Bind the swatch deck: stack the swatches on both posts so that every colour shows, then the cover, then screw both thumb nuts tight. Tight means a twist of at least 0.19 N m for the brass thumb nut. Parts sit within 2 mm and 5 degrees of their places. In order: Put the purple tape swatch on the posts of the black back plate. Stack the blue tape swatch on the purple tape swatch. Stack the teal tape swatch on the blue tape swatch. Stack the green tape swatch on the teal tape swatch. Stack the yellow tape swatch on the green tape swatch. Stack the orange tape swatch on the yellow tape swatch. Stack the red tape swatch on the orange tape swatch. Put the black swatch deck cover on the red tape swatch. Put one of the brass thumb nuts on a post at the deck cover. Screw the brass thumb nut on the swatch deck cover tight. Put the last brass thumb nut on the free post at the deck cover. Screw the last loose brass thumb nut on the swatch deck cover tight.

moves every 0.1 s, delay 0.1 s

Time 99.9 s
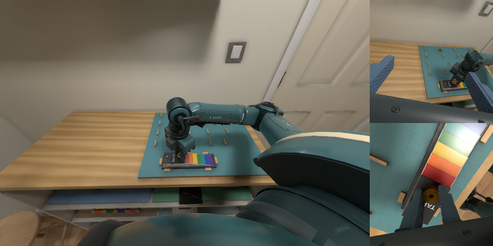C540 R495604322501600500565499424027e568565333 L432513281525541588597498474110e373549220 E469540

hold
R500500500500498500500
R500500500500479500500
R500500500500456500500
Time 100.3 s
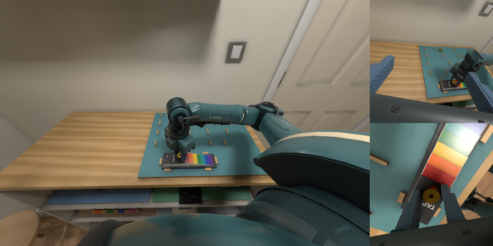C540 R495604322501600500566499425030e568565333 L432513281525541588597498474110e373549220 E469540

R500500500500442500500
R500500500500438500500
R500500500500437500500
R500500500500437500500
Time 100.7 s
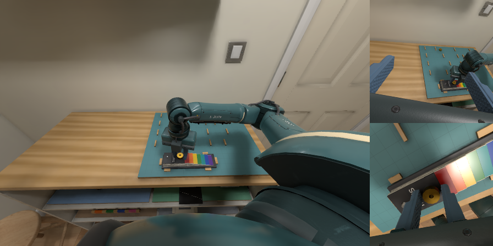C540 R495604322500600500599500488030e568563334 L432513281525541588597498474110e373549220 E469540

R500500500500438500500
R500500500500438500500
R500500500500437500500
R500500500500437499500
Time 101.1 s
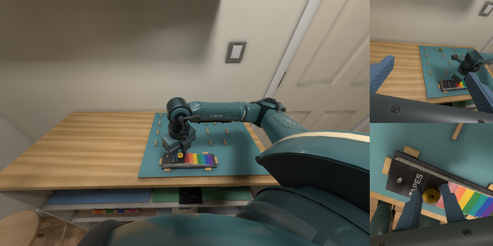C540 R495604322500600500572500569030e568561334 L432513281525541588597498474110e373549220 E469540

R500500500500437499500
R500500500500438500500
R500500500500438500500
R500500500500438500500
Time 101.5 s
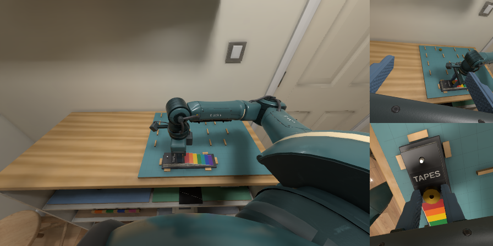C540 R495604322500600500491500600030e568560335 L432513281525541588597498474110e373549220 E469540

R500500500500437500500e501492501
R500500500500437500500
R500500500500437499500
R500500500500438499500
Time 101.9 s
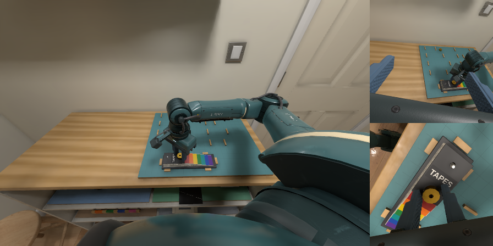C540 R495605322500600500417500555030e569557335 L432514281525541588597498474110e373549220 E469540

R500499500500438500500
R501500500500437500500
R500500500500437499500
R500500500500437499500
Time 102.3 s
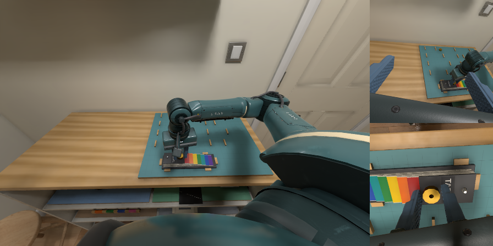C540 R495605322500600500405500470030e569556335 L432514281525541588597498474110e373549219 E469540

R500500500500437499500
R500500500500439500500
R500500500500458500500
R500500500500482500500
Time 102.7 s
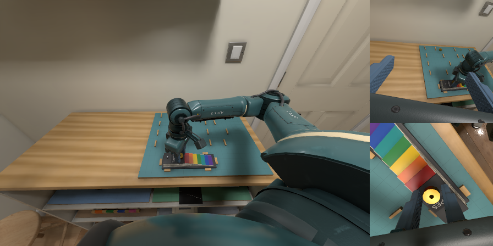C540 R495605322500600500463500407030e569555336 L432514281525541588597498474110e373549219 E469540

hold
R500500500500500500500
hold
R500500500500500500479
hold
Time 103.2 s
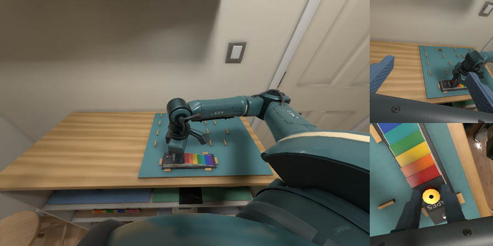C540 R495605322500600500479500402030e569555336 L432514281525541588597498474110e373549219 E469540

hold
hold
R500500500500502500500
R500500500500520500500
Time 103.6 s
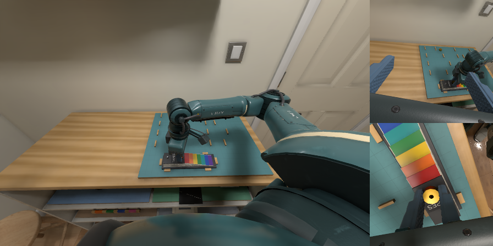C540 R495605322500600500479500402022e569555336 L432514281525541588597498474110e373549219 E469540

R500500500500544500500
R500500500500558500500e498502500
R500500500500562500500
R500500500500562501500
